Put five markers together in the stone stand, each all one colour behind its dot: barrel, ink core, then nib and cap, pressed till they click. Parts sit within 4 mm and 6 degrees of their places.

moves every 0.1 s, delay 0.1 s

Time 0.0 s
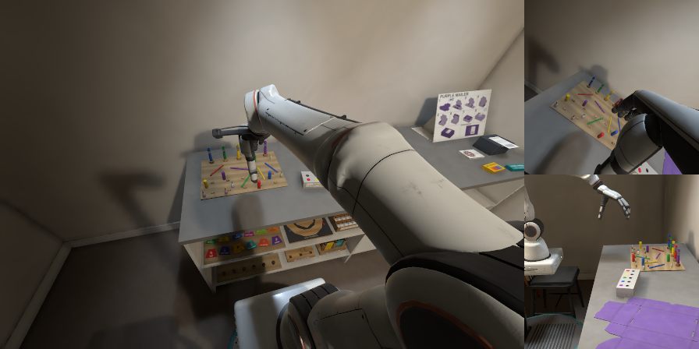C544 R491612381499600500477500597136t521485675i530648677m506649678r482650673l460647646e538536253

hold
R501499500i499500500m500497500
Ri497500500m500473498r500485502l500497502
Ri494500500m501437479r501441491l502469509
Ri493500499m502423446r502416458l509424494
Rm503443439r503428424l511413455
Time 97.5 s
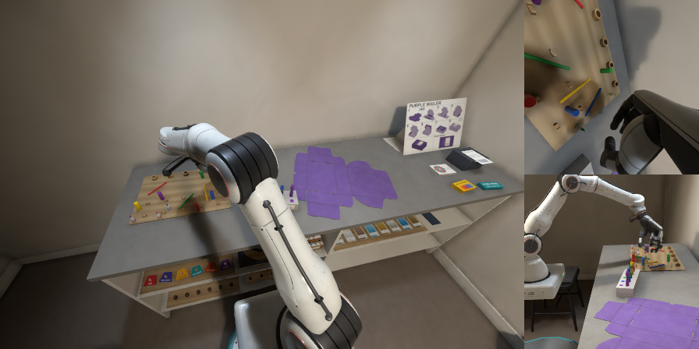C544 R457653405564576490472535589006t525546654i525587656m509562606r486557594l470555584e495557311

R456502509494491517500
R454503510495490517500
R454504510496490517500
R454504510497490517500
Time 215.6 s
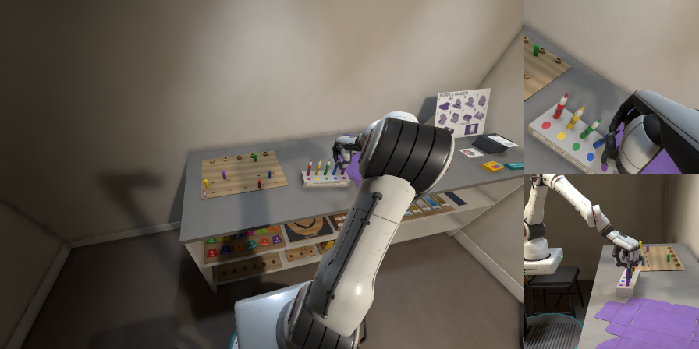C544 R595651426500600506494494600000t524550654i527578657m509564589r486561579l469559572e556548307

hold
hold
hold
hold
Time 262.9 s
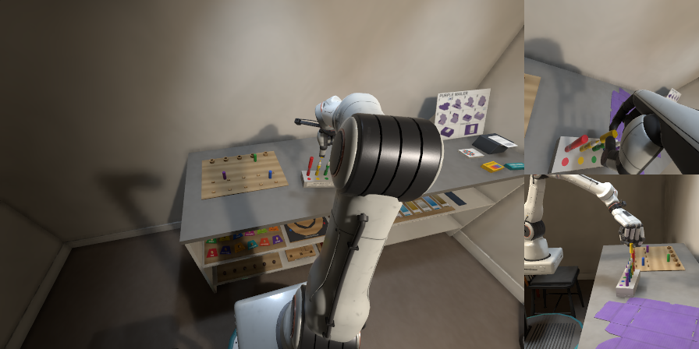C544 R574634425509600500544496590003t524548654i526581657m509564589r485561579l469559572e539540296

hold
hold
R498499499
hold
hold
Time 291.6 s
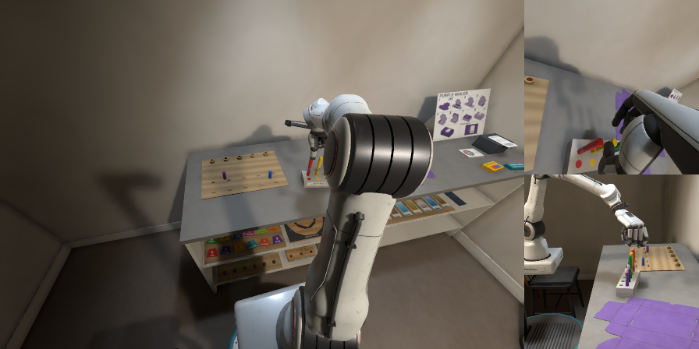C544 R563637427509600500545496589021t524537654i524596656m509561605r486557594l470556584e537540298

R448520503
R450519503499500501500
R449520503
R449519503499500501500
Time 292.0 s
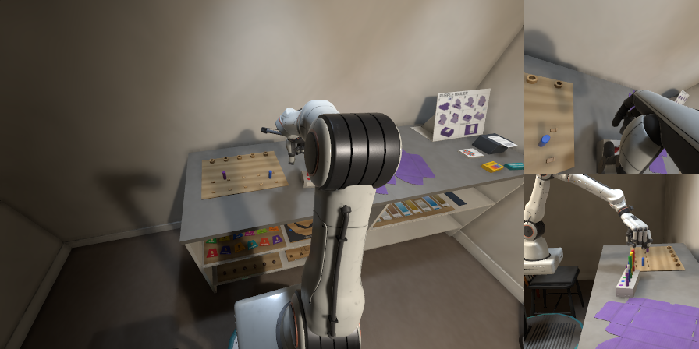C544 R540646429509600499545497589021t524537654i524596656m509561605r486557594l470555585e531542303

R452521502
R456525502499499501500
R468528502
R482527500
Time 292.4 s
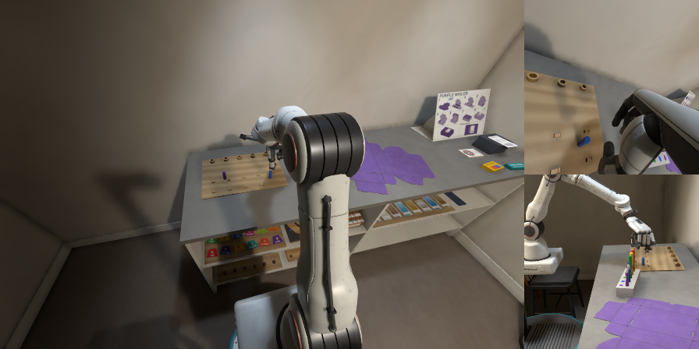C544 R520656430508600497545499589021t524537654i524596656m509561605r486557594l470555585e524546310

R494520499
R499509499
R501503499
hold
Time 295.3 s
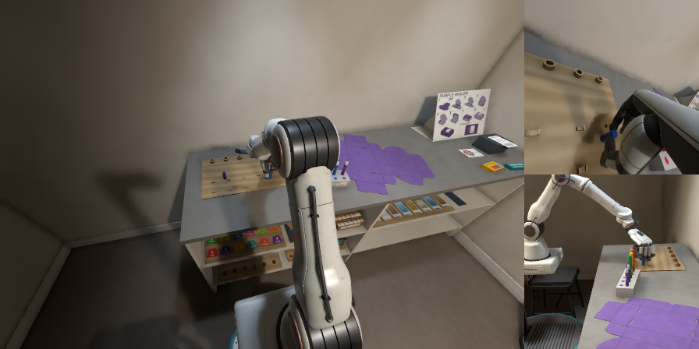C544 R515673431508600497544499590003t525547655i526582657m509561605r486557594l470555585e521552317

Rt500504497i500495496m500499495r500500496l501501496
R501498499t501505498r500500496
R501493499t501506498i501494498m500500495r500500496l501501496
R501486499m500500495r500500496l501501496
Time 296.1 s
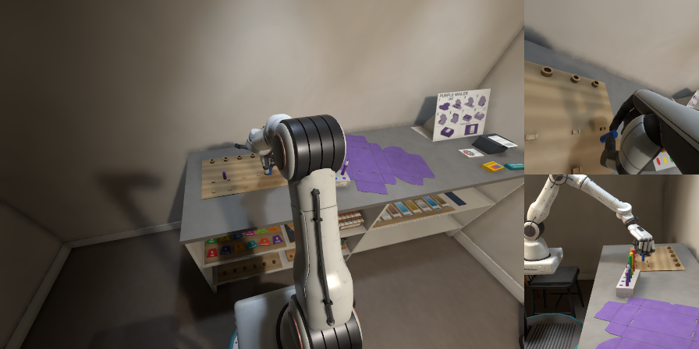C544 R515665431508600497544499590002t525547654i526580656m509561596r486557586l470557577e522549314

R501485499m500501496r500501496l500501497
hold
hold
Rm500502498r499502498l500501499
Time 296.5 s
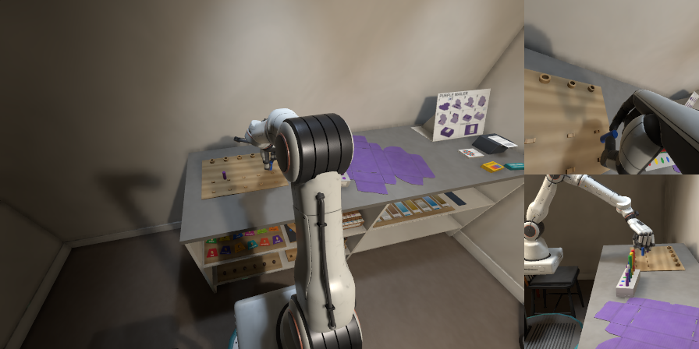C544 R515658431508600497544499590002t525547654i526580656m509562591r486558581l469559574e523547311

R501496499
R502487499
R504475500
R511465499
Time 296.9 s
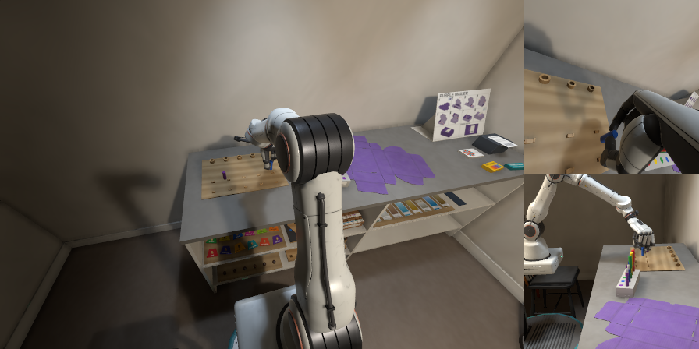C544 R515656430508600497544499590003t525547654i526580656m509564589r486560580l469560573e523547310

R521461498
R534465497
R543473497
R549479497500501500500
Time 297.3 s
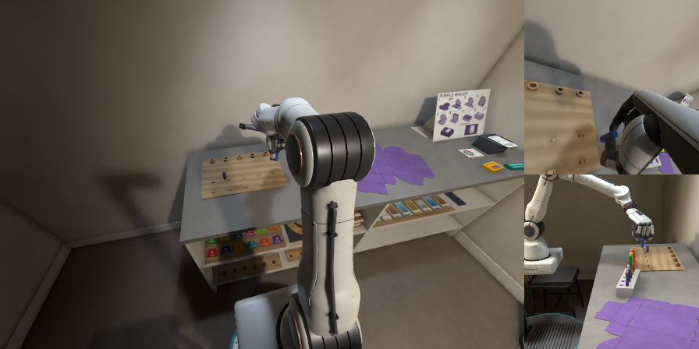C544 R524642430508600498544499590003t525547654i526580656m509564589r486560580l469560573e527543304

R552483496
R553485495501500499500
R552485496
R552485495
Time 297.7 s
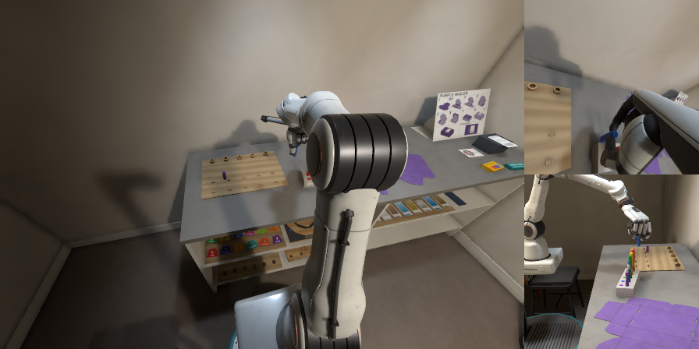C544 R545634429508600498544498590003t525547654i526580656m509564589r486560580l469560573e533541299

R553485496
R552485496501501499500
R552485496
R551486496501500499500
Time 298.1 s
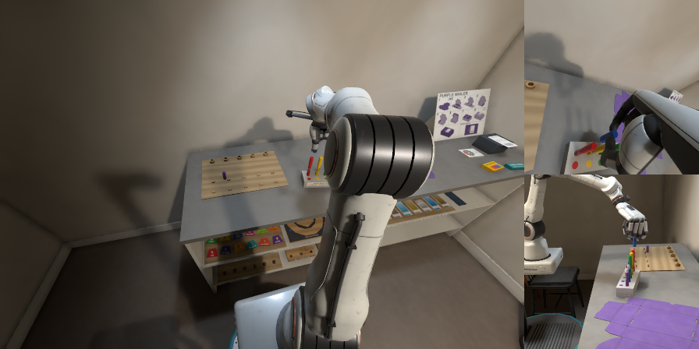C544 R568628427508600499545498589003t525547654i526580656m509564589r486560580l469560573e538540297

R552490496
R546502496
R537515496
R522523497
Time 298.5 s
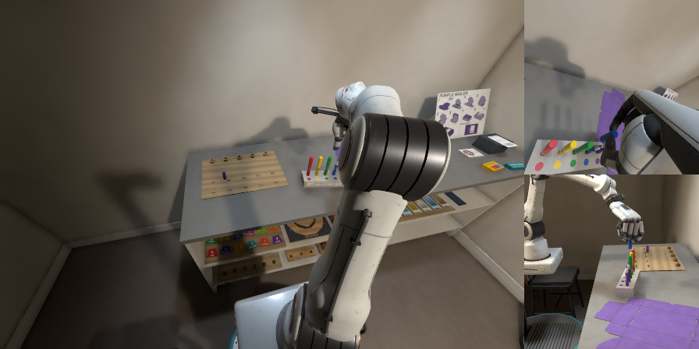C544 R589625426508600499544497590003t525547654i526580656m509564589r486560580l469560573e543541298

R509523498
R501514499
R499506499
R499501499
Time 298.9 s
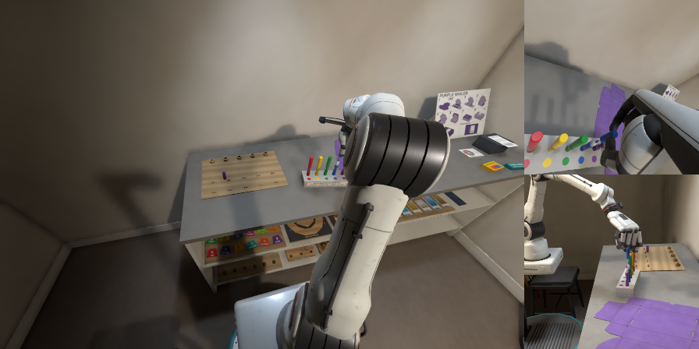C544 R596634426508600499544497590003t525547654i526580656m509564589r486560580l469560573e546543301

hold
hold
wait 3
R499498499
hold
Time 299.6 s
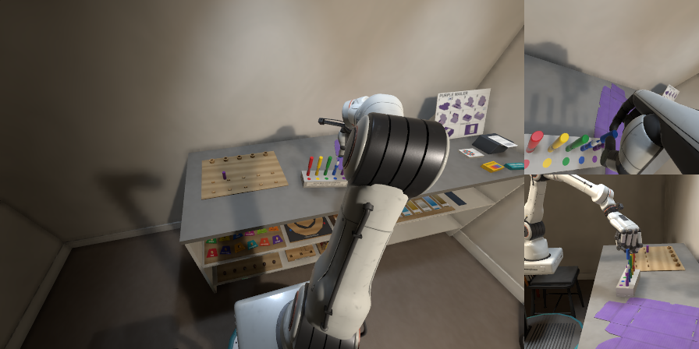C544 R596634426509600499545497589003t525547654i526580656m509564589r486560580l469560573e546543301

hold
hold
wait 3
R499502498501500499500
R498505498
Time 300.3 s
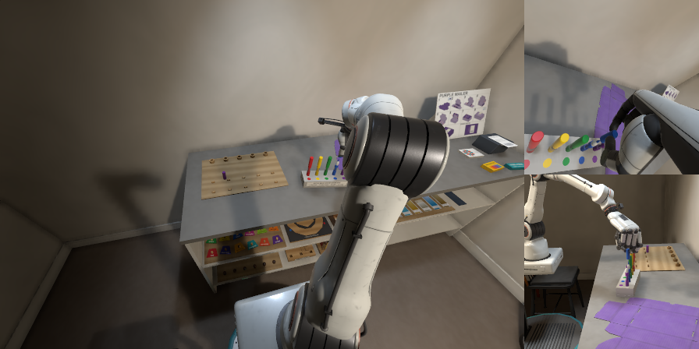C544 R596634426509600500545496589003t525547654i526580656m509564589r486560580l469560573e546542301

R498505499501500499500
R500506499
R500509499
R500511499
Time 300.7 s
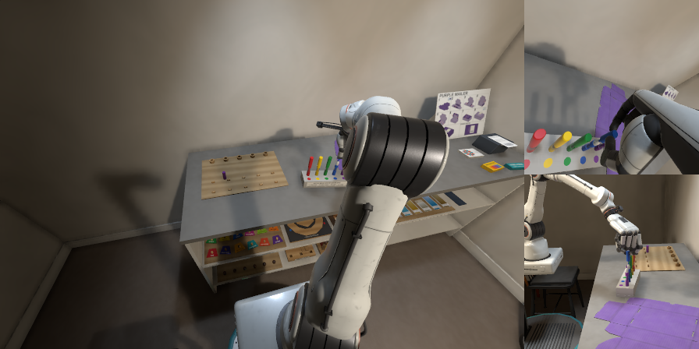C544 R595637426510599500544495589003t525547654i526580656m509564589r486560580l469560573e545542301

R500512499
R500512499
R499511499
R499509499
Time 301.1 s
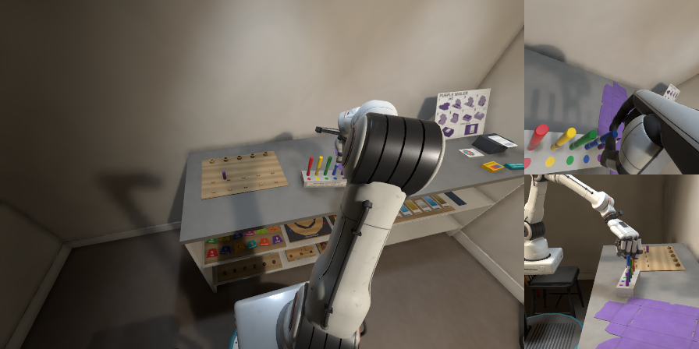C544 R595643426510599500545495589003t525547654i526580656m509564589r486560580l469560573e546543302

R500506499
R500504499
hold
R500500499
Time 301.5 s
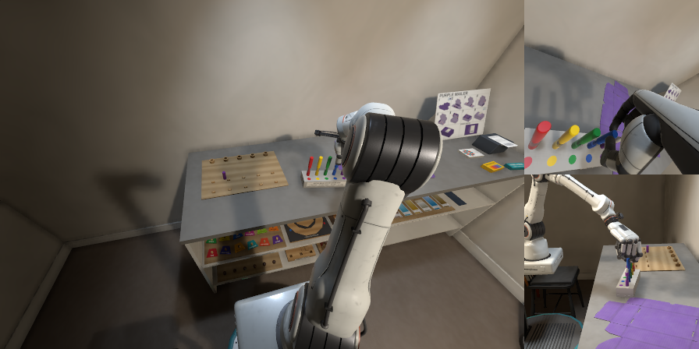C544 R595646426510599500545495589003t525547654i526580656m509564589r486560580l469560573e546544303

hold
hold
R499498499t501504499i501496498r500501499
Rt500501500i500499500
R500497499t500499500i500501500r500499500
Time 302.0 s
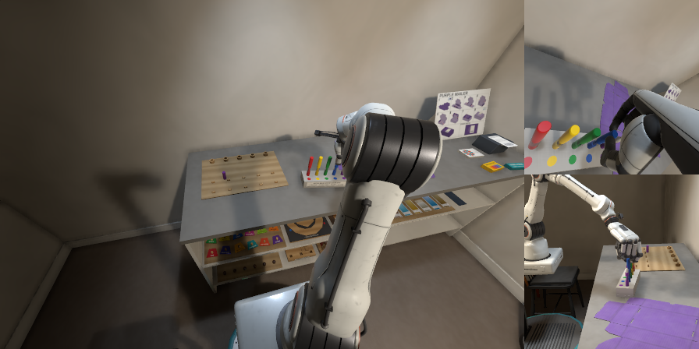C544 R595646426510599501545495589003t525547654i526580656m509564589r486560580l469560573e546544303

R500497499t500499500i500501500r500499500
R500492498t500498499i500502499
R500488498t500498500i500502500
R500485499t500494500i499508499m500499503r500500502l500499502
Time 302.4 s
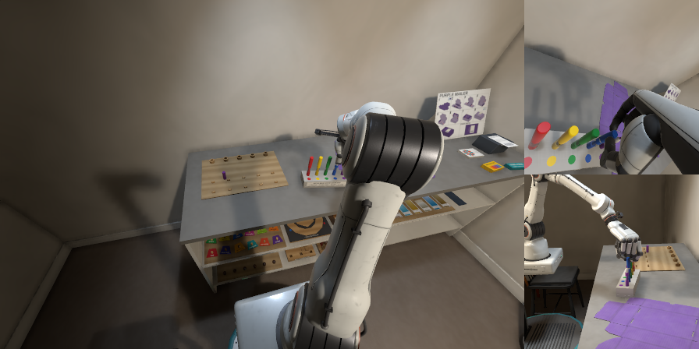C544 R595643425510599501544495589007t525545654i526583656m509564589r486559580l469560573e546543303

R500486500t500496500i499507500m500499508r500497504l500500504
R502490505t500499500m500497510r500498508l500498505
R505496509m500498510r500499506l501497508
R506500511m499500508r500500504
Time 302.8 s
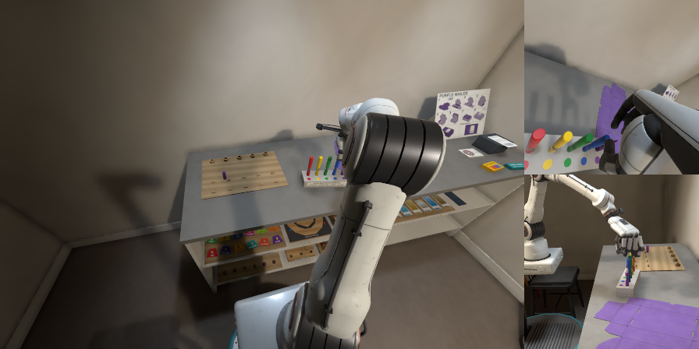C544 R596639427510599501544495589012t525542654i525590656m509561598r486557586l469558577e546543302

R505503509m499501506r500500503l501499503
R503503505m500501503r500500503l501500502
R501505501r500500503l501500502
R500507498m500500501r500500503
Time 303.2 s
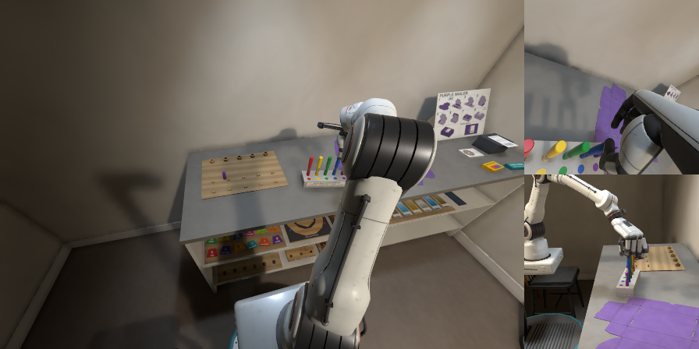C544 R598640431510599500544495589012t525543654i525590656m509562604r486557590l470556582e548545306

R499511497r500500503l500499502
R499514497t500499502
R499516497
R500518496t500495505
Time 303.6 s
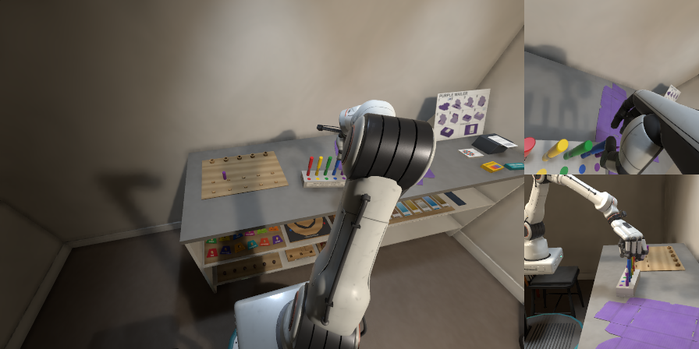C544 R598642431510599501544494589008t524547651i525590656m509561605r486557593l470555585e548546307

R500520496
R501520496t500492507
R501519497t500490508
R501513498t500488509
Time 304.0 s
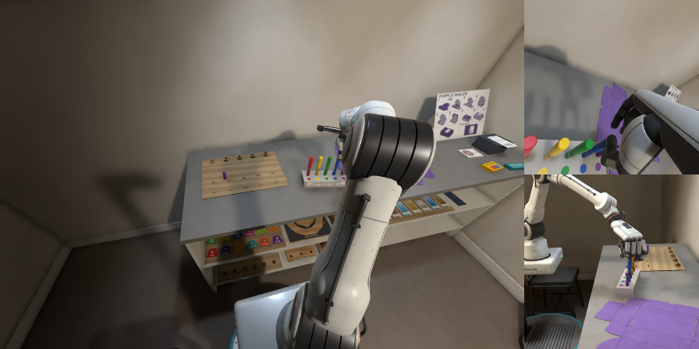C544 R598643431510600501544495590006t524549649i525590656m509561605r486557593l469555585e548546307

R501506498t500487510
R501498499t500487510
R500493499t501489508
R497493495
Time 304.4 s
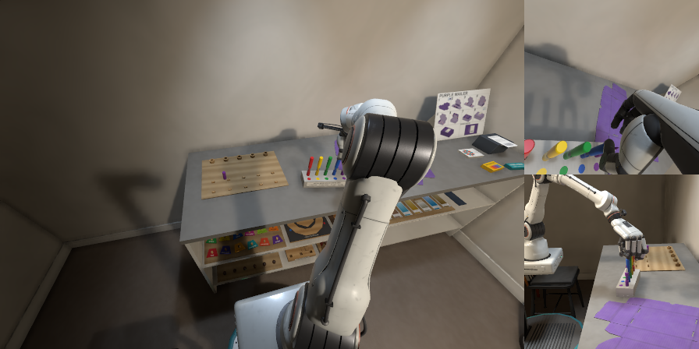C544 R598640431510600500544496589014t524540657i525590656m509561605r486557593l469555585e548545306

R495495490t500496503
R494497487t500499500
R494499487t500506496
R496504491t500508495
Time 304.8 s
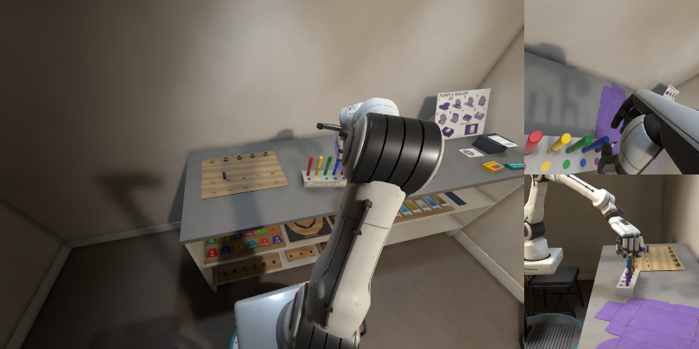C544 R596639427510599501544495589020t525535660i525590656m509561605r486557593l469555585e546543303

R498510496
R499515499t500504497
R500516500
R500510500
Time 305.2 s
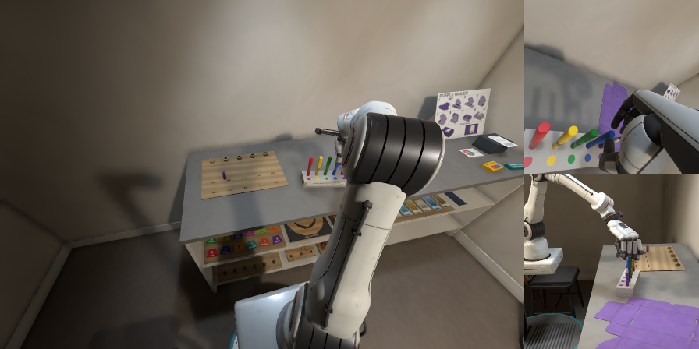C544 R595644425510599501544495589012t525543655i525590656m509561605r486557593l469555585e546543302

hold
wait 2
Ri500498500
Rt499503500i500495500
hold
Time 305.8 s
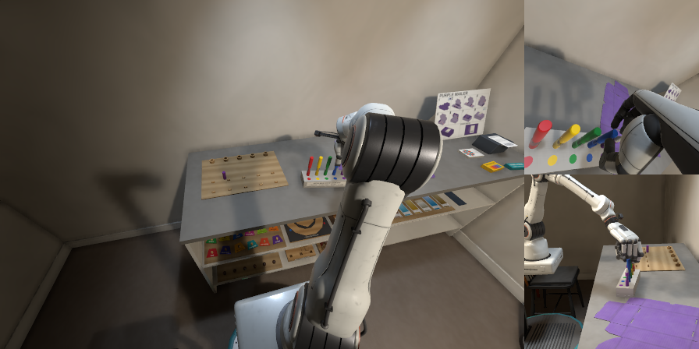C544 R595646425510599501545495589011t525543654i525590656m509561605r486557593l469555585e546544303

Rt500504500i501495500
Ri500495500
Rt500503500i500495500
Rt500503500i500495500
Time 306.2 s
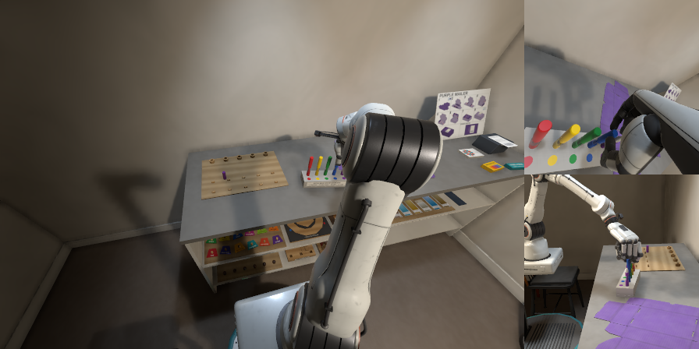C544 R595646425510599501545495589004t524547654i525584657m509561605r486557593l469555585e546544303

Rt500499500i500499499
Rt501501499i501497498m500501499r500500499l501500499
Rt501503498i501496497m500500496r500500496l501501496
Rt501505498i501495498m500500495
R500497499m500500495r500500496l501501496
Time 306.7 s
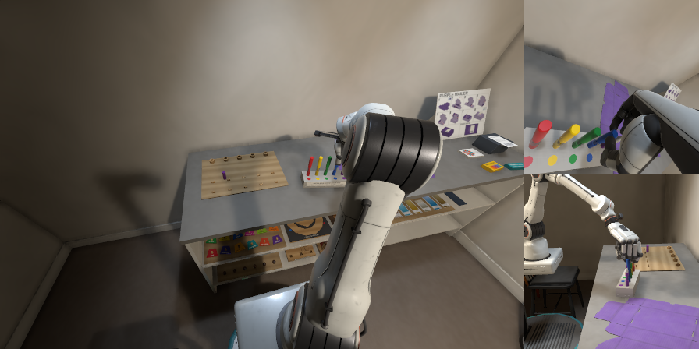C544 R595646425510599501545495589003t525548654i526582656m509562603r486557591l470556582e546544303

R500494499t500506498i500495498m500500495r500500496l501501496
R500494499m500500496r500500496
Ri501495498m500500496r500501496l500501497
Rm500500496r500501496l500501497
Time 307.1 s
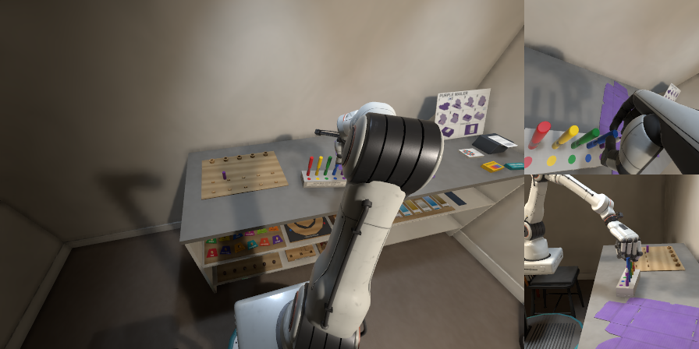C544 R595644425510599501544495589002t524549654i526581656m509562597r486557586l470557578e546543303

hold
Rm500500496r499501496l500501497
R500500499t501504499i501496499r499501498
R500504499t500501500i500499500m500500501r500500501l501500500
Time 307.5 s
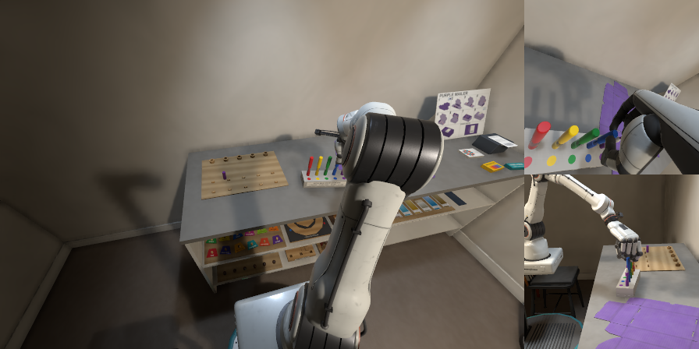C544 R595645425510599501544495589002t524549654i526581656m509562592r486558582l470558574e546543303

R500507499t500499500i500501500l500499502
R499505499
Rt500498500i500502500
Rt500497500i500503500
